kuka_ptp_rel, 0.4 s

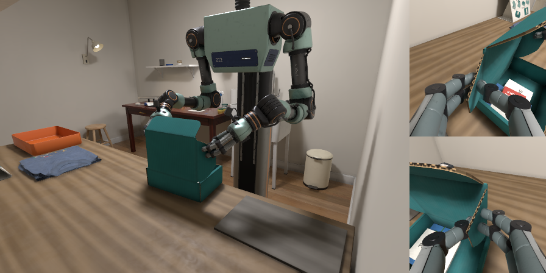R joints -16 -5 117 31 -51 50, 509 -119 987, 77 42 -48, 47 -88 -3, 1, tips 0 -9 145, 12 12 148, -12 6 146. L joints -9 9 113 51 -59 40, 508 132 988, 61 -61 -51, -72 -70 -3, 0, tips 0 5 144, 12 -8 146, -12 -11 148. Torso joints 832. Base. Camera 1030 514 1230, -76 -58 -29, -60 80 -2

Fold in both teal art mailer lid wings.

R: PTP_REL {A1 -1.05, A2 -0.95, A3 -2.42, A4 6.44, A5 5.31, A6 -5.88}
R: GRIP(0.0)
R: SET_index({index_x 0.0, index_y -1.3, index_z -1.0})
L: PTP_REL {A1 -7.69, A2 -14.26, A3 2.34, A4 -10.03, A5 12.22, A6 1.59}
L: SET_thumb({thumb_x 0.0, thumb_y 1.4, thumb_z 0.5})
L: SET_index({index_x 0.0, index_y 2.1, index_z -0.8})
L: SET_middle({middle_x 0.0, middle_y -0.4, middle_z 0.2})
